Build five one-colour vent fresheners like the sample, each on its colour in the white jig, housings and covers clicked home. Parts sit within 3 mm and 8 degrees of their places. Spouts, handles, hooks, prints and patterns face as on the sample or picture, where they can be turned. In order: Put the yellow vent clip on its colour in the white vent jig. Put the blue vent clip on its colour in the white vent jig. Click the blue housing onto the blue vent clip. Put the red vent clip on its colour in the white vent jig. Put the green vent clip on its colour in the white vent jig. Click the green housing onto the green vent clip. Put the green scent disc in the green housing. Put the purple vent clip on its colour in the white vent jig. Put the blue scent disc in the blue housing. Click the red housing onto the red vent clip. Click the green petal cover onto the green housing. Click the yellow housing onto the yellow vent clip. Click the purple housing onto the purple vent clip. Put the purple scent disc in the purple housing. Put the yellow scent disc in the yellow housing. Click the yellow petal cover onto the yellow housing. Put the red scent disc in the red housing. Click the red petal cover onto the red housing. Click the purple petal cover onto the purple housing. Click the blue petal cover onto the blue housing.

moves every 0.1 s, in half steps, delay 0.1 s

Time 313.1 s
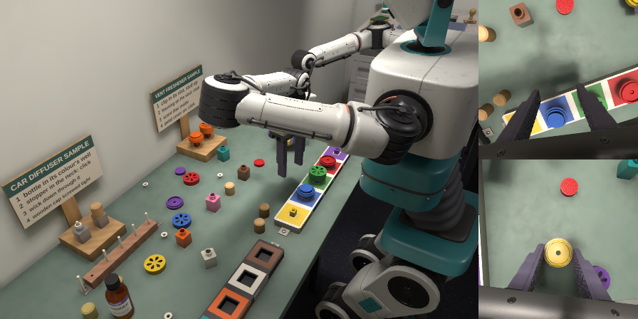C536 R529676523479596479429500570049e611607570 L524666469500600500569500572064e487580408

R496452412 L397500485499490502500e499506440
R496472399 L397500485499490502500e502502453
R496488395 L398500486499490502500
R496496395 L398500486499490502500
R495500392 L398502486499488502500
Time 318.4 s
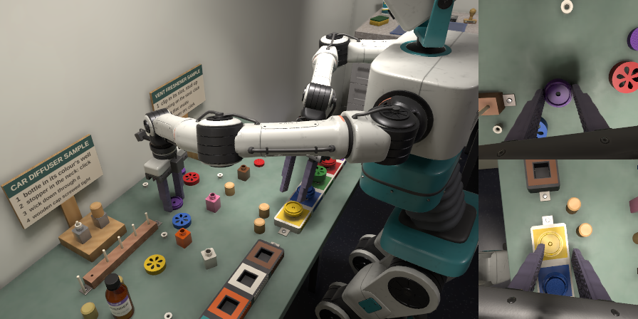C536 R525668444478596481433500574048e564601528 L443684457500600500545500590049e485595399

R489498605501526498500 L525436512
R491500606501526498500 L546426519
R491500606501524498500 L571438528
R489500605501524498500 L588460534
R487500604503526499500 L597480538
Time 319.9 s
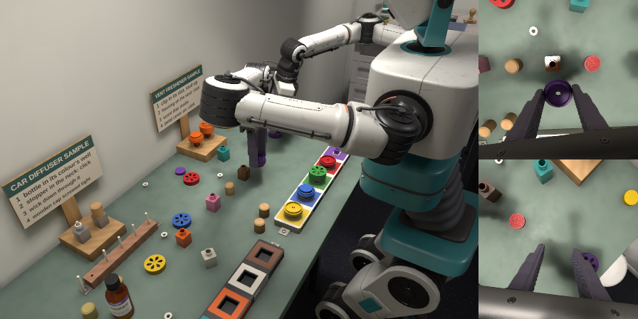C536 R517666530475597499497500600048e600600566 L507666482499600500544501590049e487581412

R489498605501524498500 L601500540e521492574
R490498599500524500500 L601502540e527494576
R491498591502522501500 L599500539
R493500567503516499500 L599498539
R495498544501510498500 L601500540
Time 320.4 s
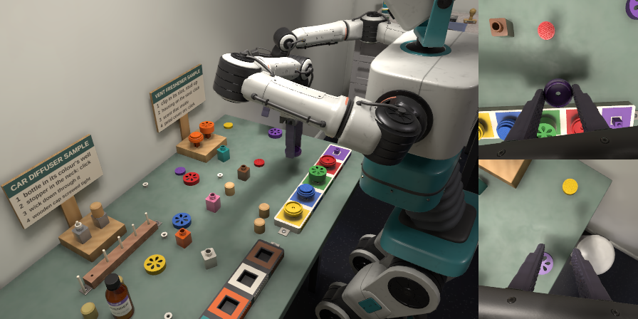C536 R514666558477597504520500598048e604599568 L534667493499600499544501590049e494579433

R497500521 L601502540
R499500506502502501500 L599504539
L593510538
L582516533503500499500
L554524522
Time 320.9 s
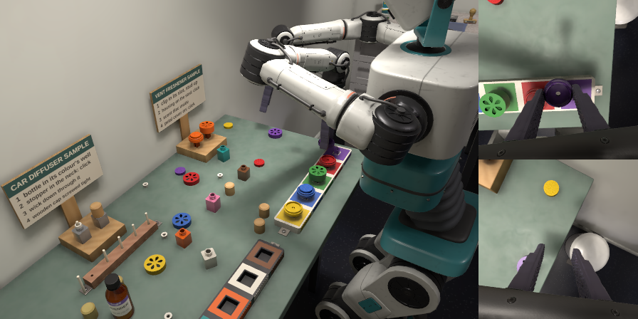C536 R514666564478597506525500597048e603599568 L561668503499600499544501590049e509580455

L526528510
L509518504
hold
hold
L498500499
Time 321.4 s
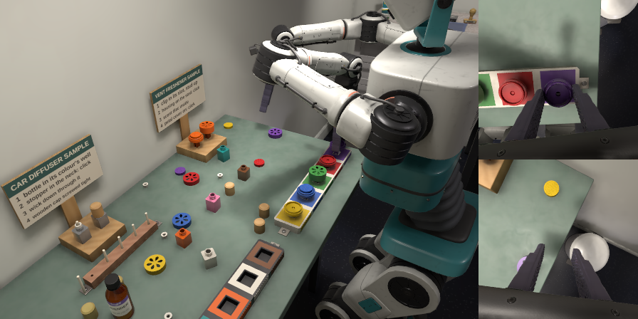C536 R514666563478597506525499597048e603599568 L569672506500600500544500590049e514583460

hold
L500506500
L500510500
L500512500
L500514500
L500516500
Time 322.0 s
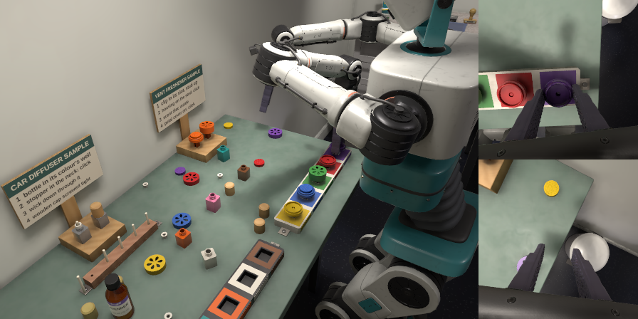C536 R514666563478597506525499597048e603599568 L569675506500600500544500590049e514584461

L500516500
L500518500
L500522500
L500514500
L500508500500500500511e502496501
L500506500
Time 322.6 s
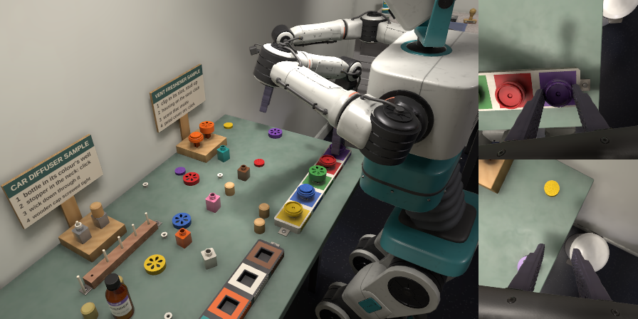C536 R514666563478597506525499597048e603599568 L569675506500600500544500590049e514585461

L500504500
hold
hold
L500500500500498500500
L500498500
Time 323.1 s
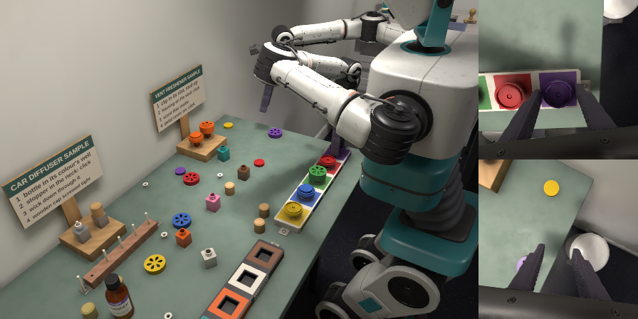C536 R514666563478597506525500597048e603599568 L569676507500600500544500590060e515584461

L500496500
L500492500500500500488
L498478499
L489462499
L458460496502498501500
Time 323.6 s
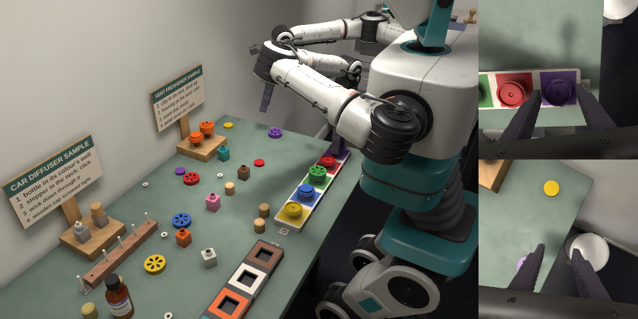C536 R514666563478597506525499597048e603599568 L569673506500600500543500590060e514583461

L422468493502496501500
L401482490500496500500
L392494490499496502500
L390500489501494503500
L390500491501494503500
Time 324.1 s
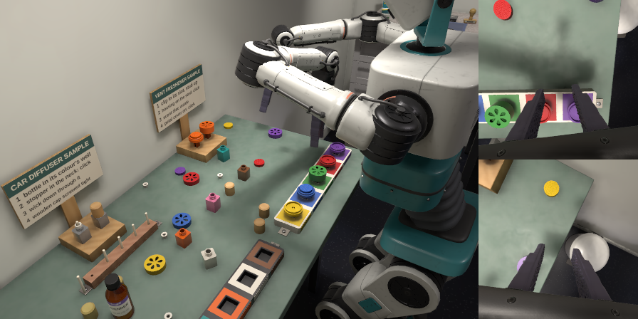C536 R513666563478597506525500597048e603599568 L549666505499600501541500591048e503580448

L389500488498496504500
L390500489498496504500
L390502491501494503500e476500452
L389502488501494503500
L390500489501496503500
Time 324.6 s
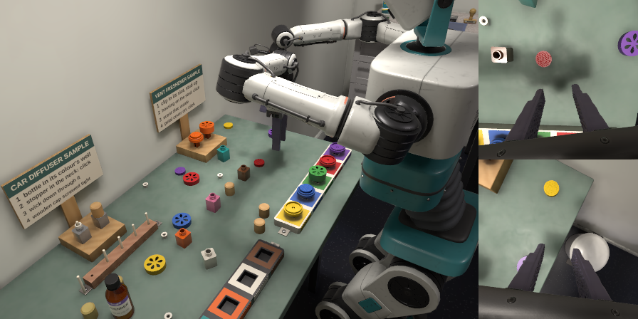C536 R514666563478597506525500597048e603599568 L518667502497600501536500593048e494581433

L390500491501496503500
L390500491500496504500
L390500489500494504500
L390500489501494503500
L390500491501496503500
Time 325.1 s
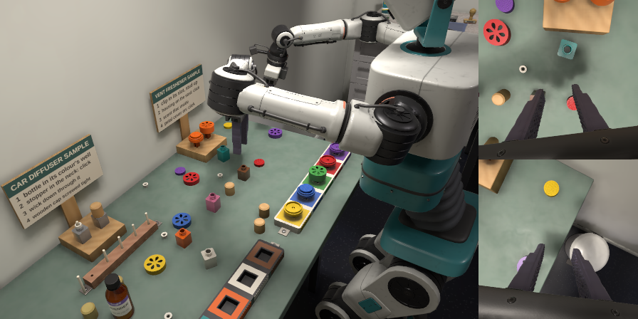C536 R514666563478597506525499597048e603599568 L488667499495600502532500595048e490584425

L390500491501496503500
L390500491500496504500
L390506489500494504500
L394514491
L408536493501496503500
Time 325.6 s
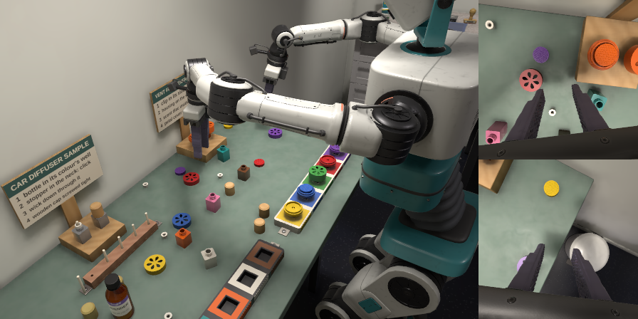C536 R514666563478597506525499597048e603599568 L458667497494600502528500596048e489589426

L429552496502496505500
L459552499
L484542501501498503500
L497524503
hold
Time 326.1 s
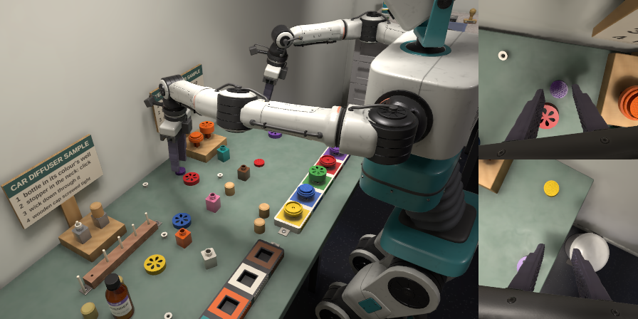C536 R514666563478597506525499597048e603599568 L442679495492600502525500597048e492600435

hold
hold
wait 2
L501498503
hold
hold
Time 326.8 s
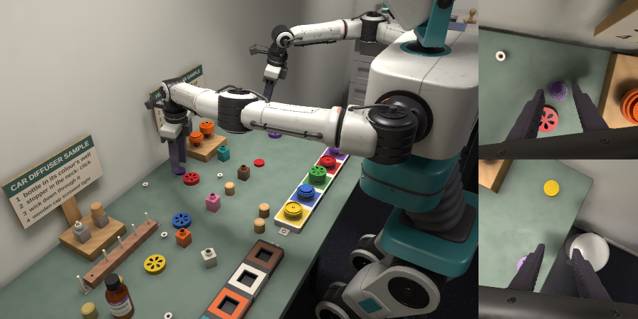C536 R514666563478597506525499597048e603599568 L442679495492600502525500597048e492600435

hold
L502510501
L503518499500498500500
L501520498
L500516500500500500481
L500510500
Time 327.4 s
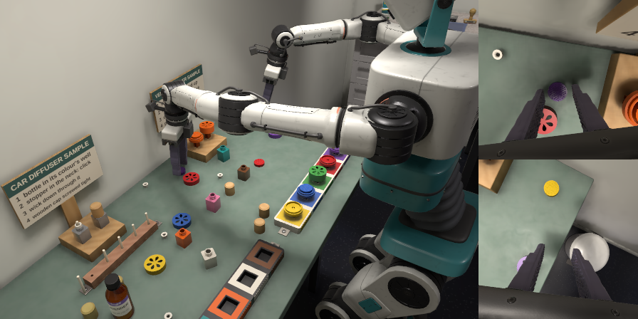C536 R514666563478597506525499597048e603599568 L442682495492600502524500597048e493601435

hold
hold
hold
hold
L499500502500502500494
hold
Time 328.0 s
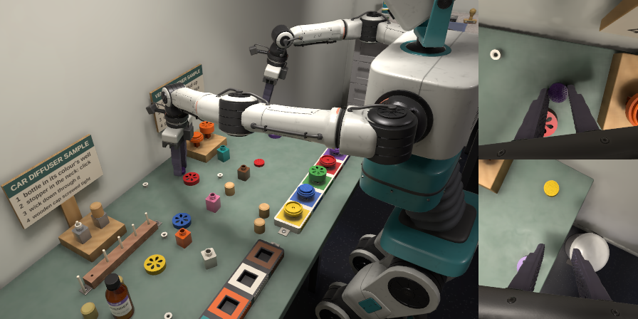C536 R514666563478597506525499597048e603599568 L442683495492600502524500597033e493602435

L502496501
L503478499
L509458500
L534444502
L562440504e484442458
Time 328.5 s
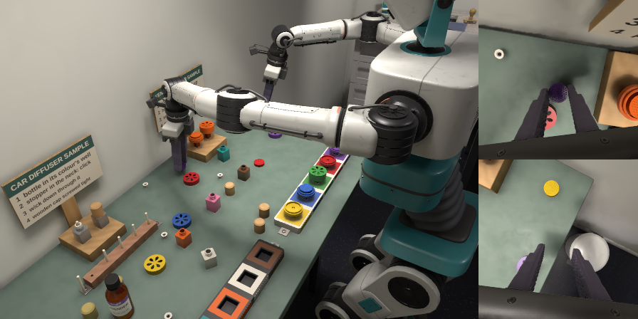C536 R513666563478597506525499597048e603599568 L444677496491600502525500597033e492599434

L585452506
L600472508
L606488509
L608496510
L610500511
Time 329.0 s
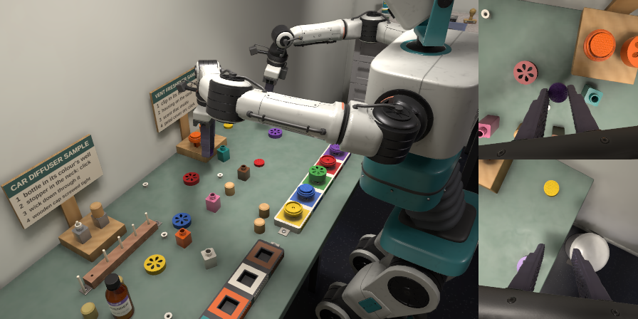C536 R514666563478597506525500597048e603599568 L469668498491600503525500597033e489587424

L610502511
L608500510
L608500510e511482523
L608500510
L608500510
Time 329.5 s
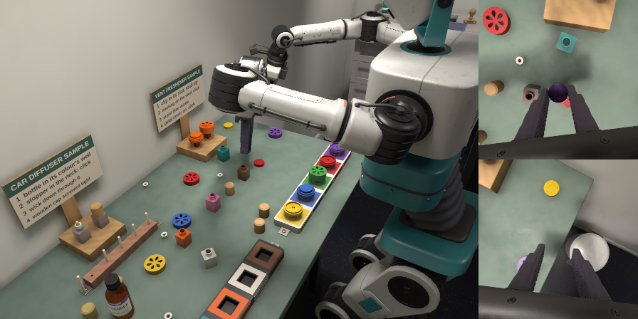C536 R514666563478597506525499597048e603599568 L498668500491600502525500597033e490582427

L608500510
L605500511
L607500512
L608500510
L608500510
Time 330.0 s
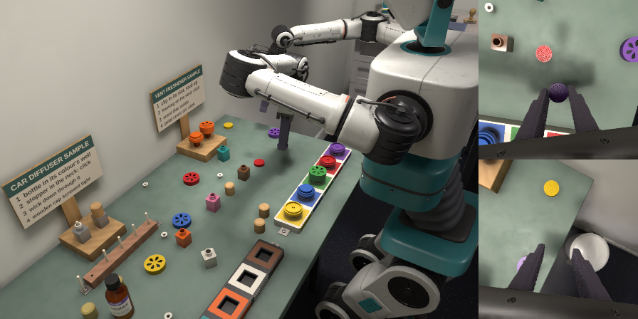C536 R513666563478597506525499597048e603599568 L528668503491600502525500597033e496580438

L608500510e542490557
L607500512
L605500511
L600500508
L592502507
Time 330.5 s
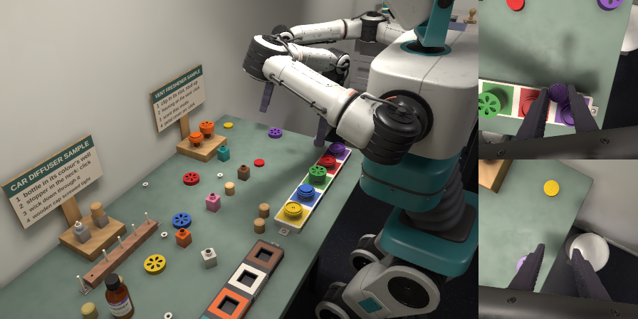C536 R514666563478597506525499597048e603599568 L557668505491600502525500597033e509578454

L566506506
L538508504
L516506503
hold
L500500500
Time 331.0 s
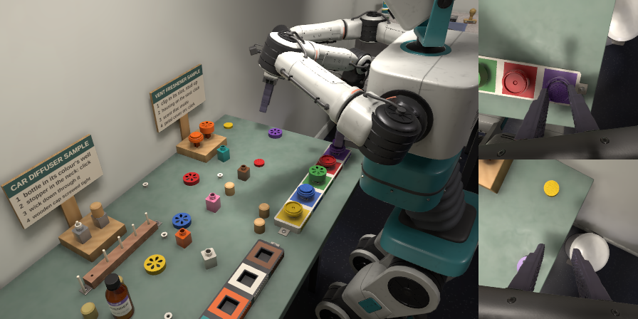C536 R514666563478597506525499597048e603599568 L569669507492600502525500597033e518579462

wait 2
L500504500
L500510500
L500512500
L500512500500498500511
hold
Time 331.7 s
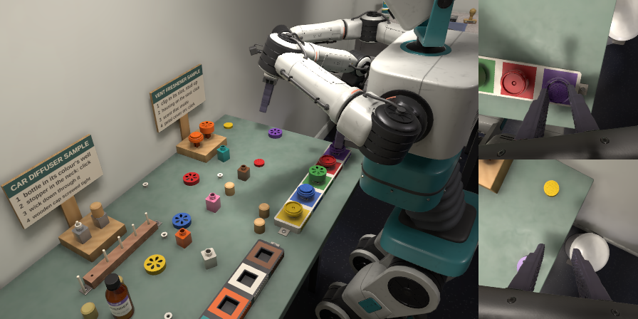C536 R514666563478597506525499597048e603599568 L569671507492600502525500597033e518580462

hold
L498500499
hold
hold
hold
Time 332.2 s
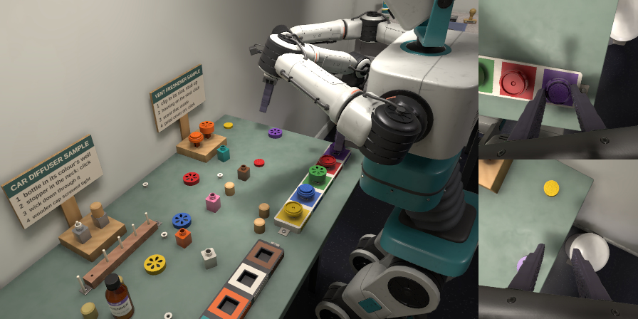C536 R514666563478597506525499597048e603599568 L569672506492600502524500597044e518580463

L500498500
L500494500
L495482496
L484474486
L460476466499498497500
L436484448498496495520
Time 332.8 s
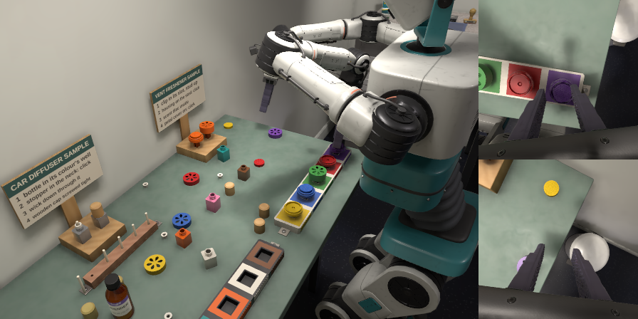C536 R514666563478597506525500597048e603599568 L567668504492600502524500597044e516578461

R498500499 L423492438498496495500
L420498435500496496500
L418500434497496497500e439492408
L416500433497496497500e448494403
L418500434497496497500e451500396
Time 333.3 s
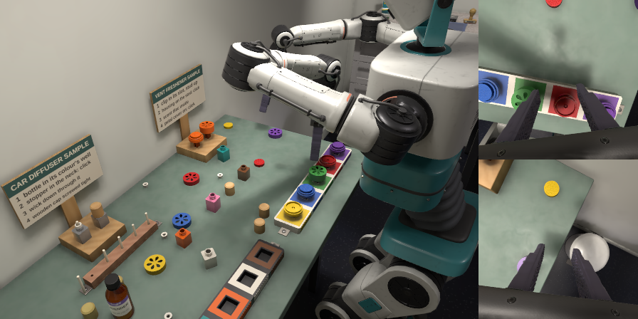C536 R513666563478597506525500597048e603599568 L545666487497600501520499598064e498576439

L418502434497496497500e459506393
L418500434497496497500e469508391
L418500434497496497500e477510388
L418500434498498495500e487512389
L418502434498498495500e496514390
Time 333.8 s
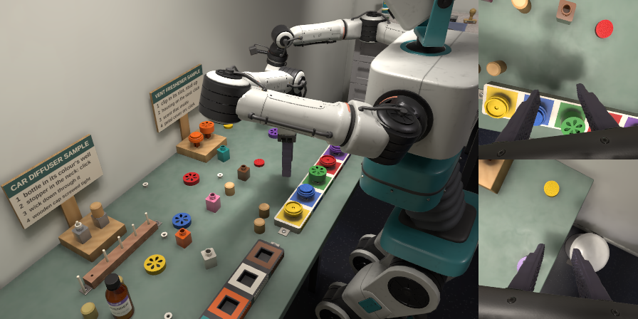C536 R513666563478597506525500597048e603599568 L523666469501600500517499599064e487578409

L418500434497496497500e503518398
L416500433497496497500e511514404
L418500434497496497500
L418500434499496497500
L418500434499496497500
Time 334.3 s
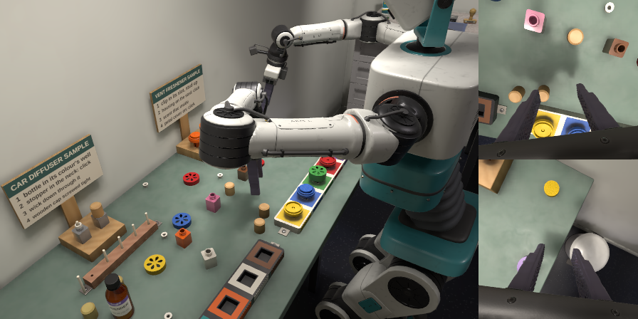C536 R513666563478597506525500597048e603599568 L500666451506600500514499599064e489583381

R498500499 L416500433497496497500
R489500499499500502500 L418500434497496497500
R478502501 L418500434497496497500
R462502502501500503500 L418500434497496497500e516504470
R446502502 L418500434500498496500
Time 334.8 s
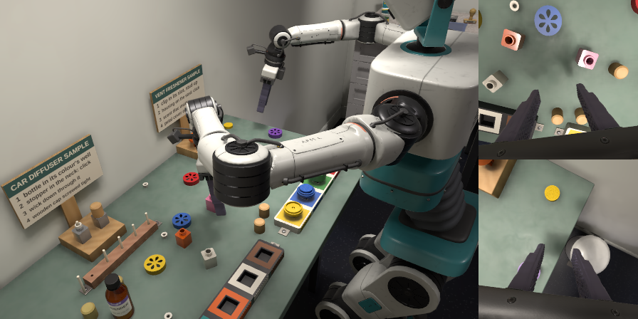C536 R510666564477597506525500597048e601600567 L478666433511599499510500600064e494588364

R435502503502500505500 L417500436500498496500
R427502501501500507500 L416502433497496497500
R427506501502500505500 L416500433499496497500
R427510501502500505500 L418500434499496497500
R431520501503500508500 L417504436499496497500e488494521
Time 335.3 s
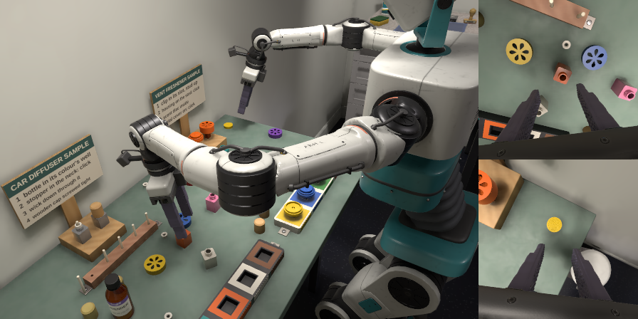C536 R492667564473596507525500597048e586601558 L455666415516599500507499600064e496590361

R439530503 L420510439497498497500
R457540502502500505500 L437530451497498497500
R475542502502500505500 L458552467
R490534502 L479552484499498502500
R496520500 L493538497
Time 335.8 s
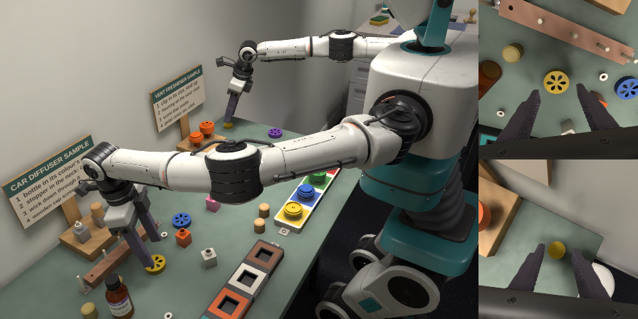C536 R480676564469595508524500597048e574605545 L439674402520598499504500600064e492592369

R499510502 L498520499
R500504500
hold
hold
R498506499
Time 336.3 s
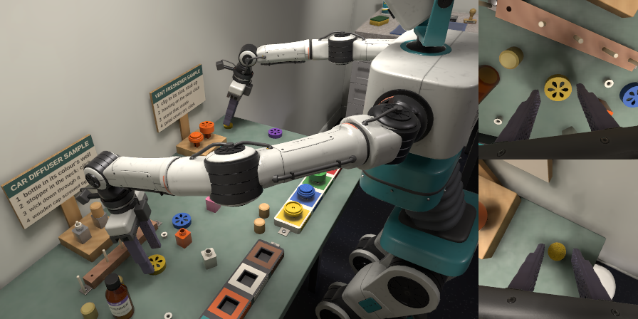C536 R480678564469595508524500597048e574607544 L438678401519598499504500600064e491593370

R499514497
R499518497
R498516499
R498514499
R500510500500500500481
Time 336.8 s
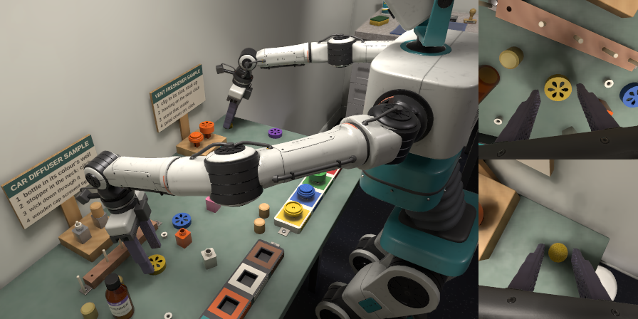C536 R479682564469595508524500597048e573608543 L438678401519598499504500600064e491593370

R500506500
hold
R500502500
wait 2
R502500501500500500494
hold
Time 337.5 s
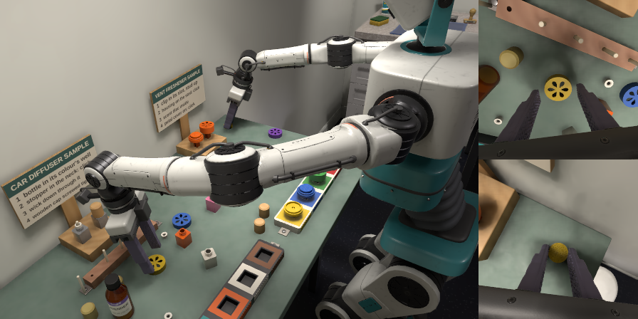C536 R479683564469595508524500597033e573609542 L438678401519598499504500600064e491593370

R500496500
R499480497500498500500
R502460492500494500500
R512444470500490500500
R521438444500486500500
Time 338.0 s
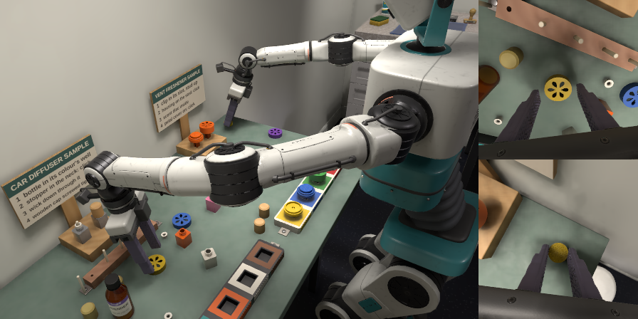C536 R479679563469595508522500597033e574607544 L438678401519598499504500600064e491593370

R529452423500482500500
R533470409498482499500
R536486402498482499500
R537494400498482499500
R537500400498482499500
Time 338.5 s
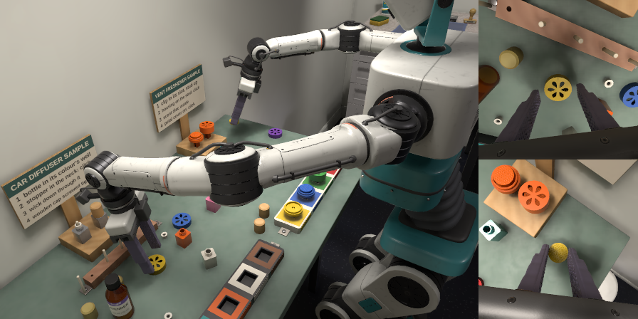C536 R488668540467594503506499600033e584602555 L438678402519598499504500600064e491593370

R537502400499482497500
R536502402499482497500
R535500400498482499500
R537500400498482499500
R536502402498482499500
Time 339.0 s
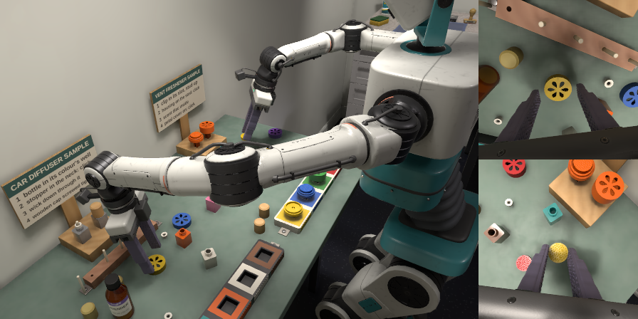C536 R497668515467594497491500600033e584602555 L438678402519598499504500600064e491593370

R534502401500482500500e482496483
R535502400500482500500e474492475
R537498400498482499500
R536500402498482499500
R535500404500482500500
